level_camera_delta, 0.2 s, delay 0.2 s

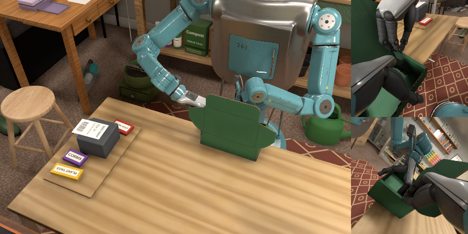R 88 925 967, 28 95 -13, 86 -31 -41, 0, tips 15 43 122, 21 53 124, 4 55 124. L 160 978 1013, -6 87 49, 75 -29 59, 75, tips 15 -2 124, 21 -92 126, 4 -92 125. Base. Camera 1728, -2 68 73, 100 2 0

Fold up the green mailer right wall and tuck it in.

R500505500500500500503t500495502i500504501m500502502 L502507502502500498503t499499500i500500501m499492501 B500500500
